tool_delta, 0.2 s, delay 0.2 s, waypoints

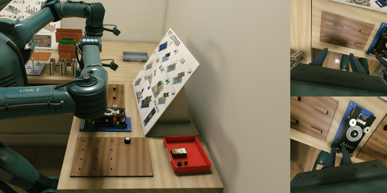R -154 520 920, -1 100 0, 67 0 -74, 21. L -168 453 1123, 0 100 0, 8 0 -100, 68. Base. Camera 584, 3 46 89, 100 -7 0

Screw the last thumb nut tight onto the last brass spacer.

R500500500500500447500 L501501500500500498500 B500500500
